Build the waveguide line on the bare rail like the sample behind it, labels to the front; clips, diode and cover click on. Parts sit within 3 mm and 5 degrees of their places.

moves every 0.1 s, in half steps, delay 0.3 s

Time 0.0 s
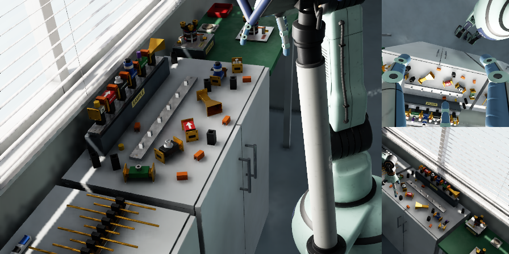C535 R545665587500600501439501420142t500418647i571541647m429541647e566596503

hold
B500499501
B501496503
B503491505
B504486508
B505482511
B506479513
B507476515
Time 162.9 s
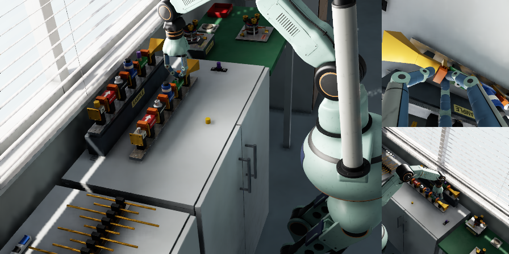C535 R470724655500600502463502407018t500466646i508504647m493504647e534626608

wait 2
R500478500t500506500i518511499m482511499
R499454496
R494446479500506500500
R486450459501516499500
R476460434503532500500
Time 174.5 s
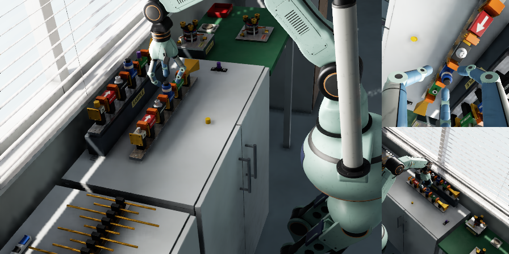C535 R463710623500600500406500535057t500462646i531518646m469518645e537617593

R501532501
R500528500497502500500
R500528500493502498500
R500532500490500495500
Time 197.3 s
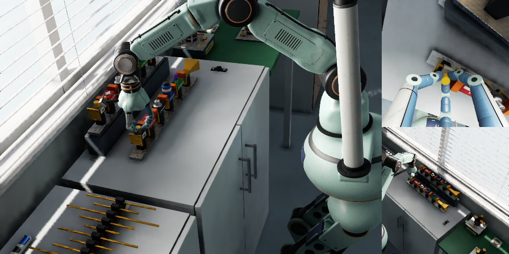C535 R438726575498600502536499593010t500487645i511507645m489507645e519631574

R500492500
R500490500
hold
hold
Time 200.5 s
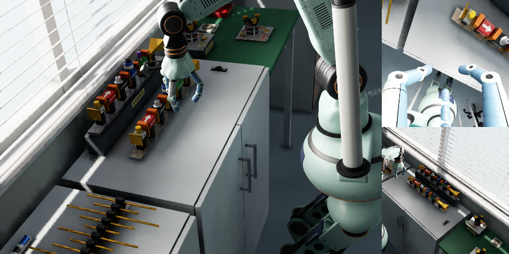C535 R476693560500600500536500593061t500462646i533519646m467519646e557603572

hold
hold
hold
hold
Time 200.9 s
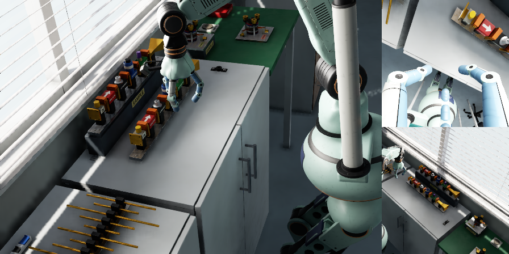C535 R476693560500600500536500593061t500462646i533519646m467519646e557603572

hold
hold
hold
hold
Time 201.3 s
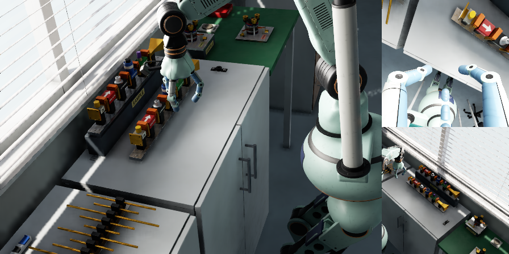C535 R476693560500600500536500593061t500462646i533519646m467519646e557603572

done
